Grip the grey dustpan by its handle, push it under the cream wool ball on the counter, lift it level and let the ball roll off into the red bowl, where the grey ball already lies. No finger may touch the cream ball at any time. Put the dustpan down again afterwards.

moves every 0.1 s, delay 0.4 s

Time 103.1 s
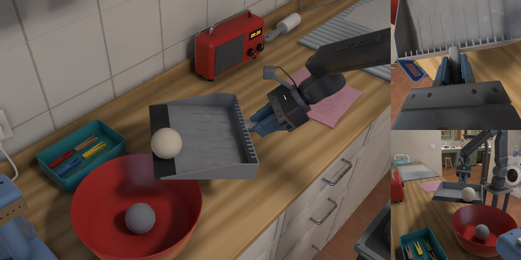C542 R531658425423563490487500599022

R498490499501499490500
R497488499501499489500
R496488498500500490500
R496487498500500492500
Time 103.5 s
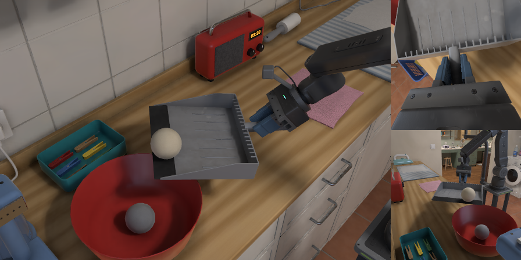C542 R531658425425565490487501599022

R496486499501500493500
R495486499501500494500
R494486499501500494500
R495486500500500494500
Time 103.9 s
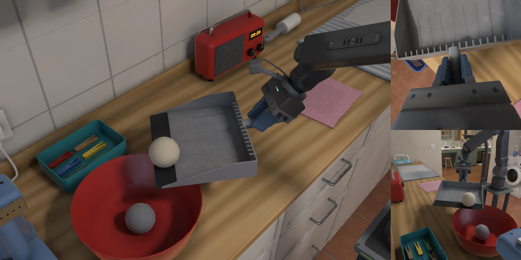C542 R530654425438578490487502599022

R494486499500500494500
R494486499501500495500
R493485499501500495500
R493485499501500494500
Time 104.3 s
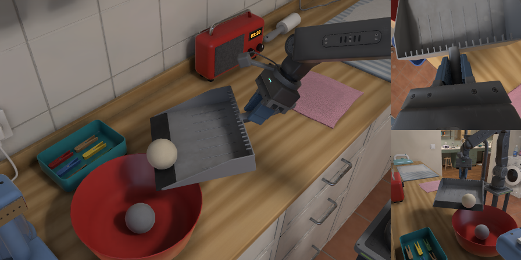C542 R528648424448585492487501599022

R494488499500500496500
R497494500500500499500
hold
hold
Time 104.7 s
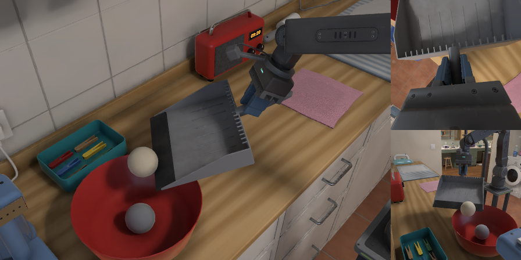C542 R525642424456590493487501599022

hold
hold
R500500499
R500501499
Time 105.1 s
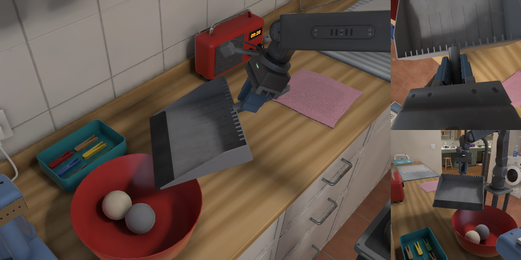C542 R524640424459591493487501599022

hold
hold
hold
R506503505499503505500
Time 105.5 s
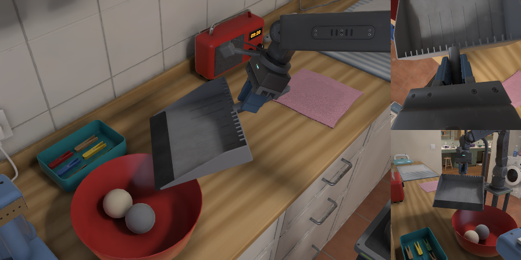C542 R524641424459591493487501599022

R513508511499506510500
R522515517499510514500
R528523522499514516500
R533531524499516517500
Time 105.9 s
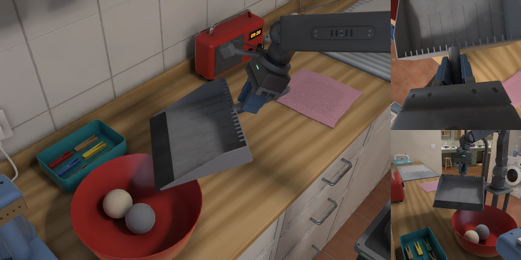C542 R524641424459591493487501599022

R534537524500517515500
R532543519501516510500
R528547514501514506500
R524549508501511502500
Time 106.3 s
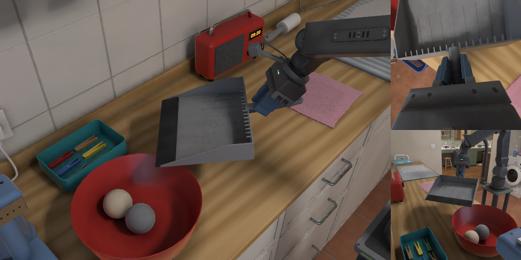C542 R534649432440580500504502600022

R521549505501509500500
R516543502500507499500
R513534501500505498500
R509523500500503499500
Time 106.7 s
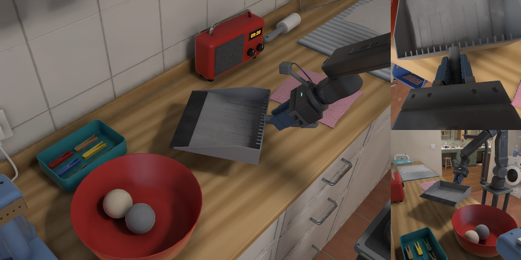C542 R547668439432571516526503597022

R505515500500502498533
R502508500
R500503500
hold
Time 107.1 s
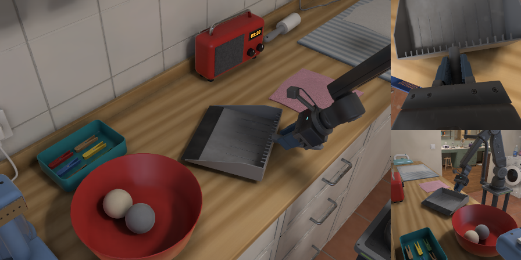C542 R553685440436574522535502594022

R500501500
R500501500
hold
hold
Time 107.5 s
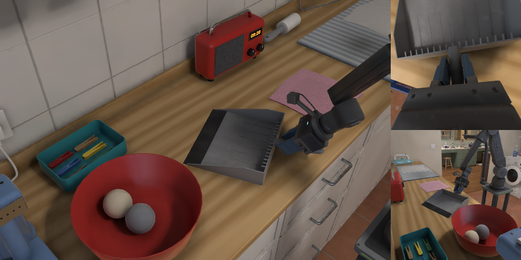C542 R554688440438575523536501593032

hold
hold
R502491499501500501525
R505480499502500503500
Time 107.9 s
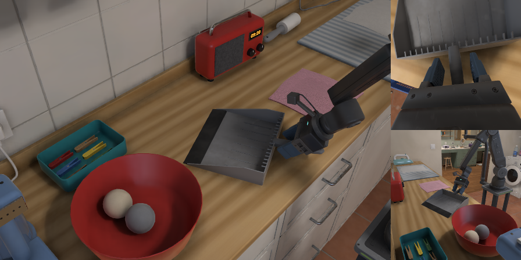C542 R554688440438575523536501593055

R508466498504500505500
R511457497505500506500
R512452496506500507500
R512453496506500506500
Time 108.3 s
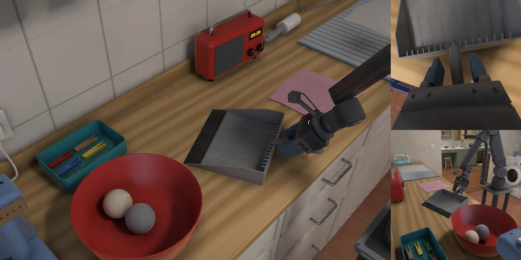C542 R555685440437574524536501593055

R509462497505500505500
R506474498503500503500
R503487499
R501495500501500501500
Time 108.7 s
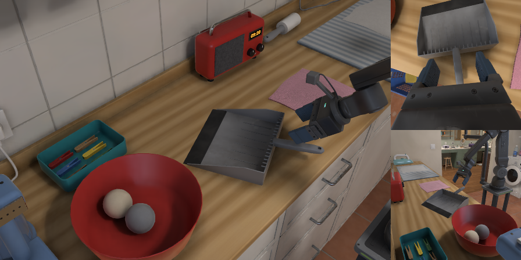C542 R560667439431566529536497593080

hold
hold
hold
hold
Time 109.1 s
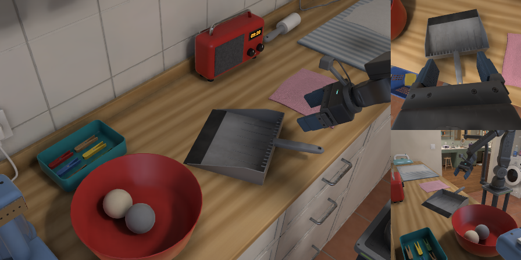C542 R562658438428562531537495593080

hold
hold
hold
hold
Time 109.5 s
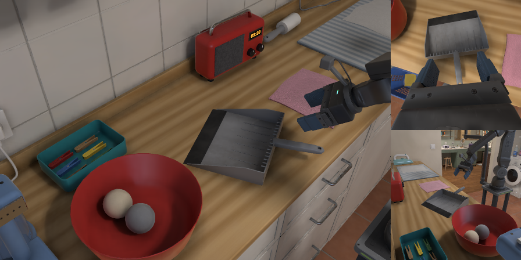C542 R562658438428562532537495593080

hold
hold
hold
hold
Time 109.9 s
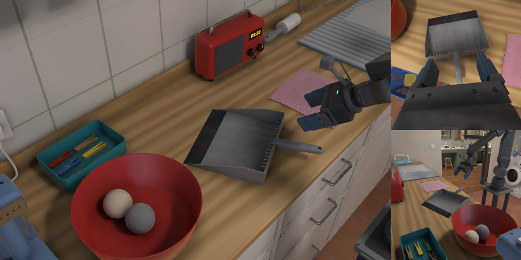C542 R562658438428562532537495593080

hold
hold
hold
hold
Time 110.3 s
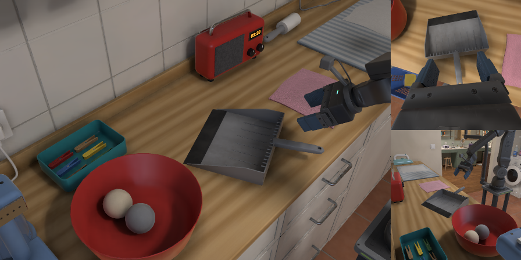C542 R562658438428562532537495593080

hold
hold
hold
hold
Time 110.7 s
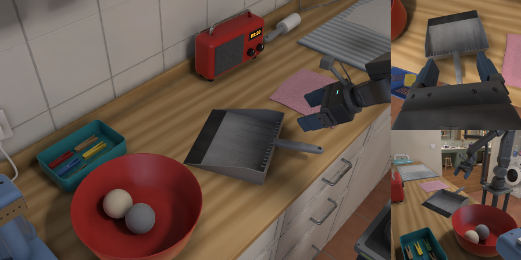C542 R562658438428562532537495593080

done
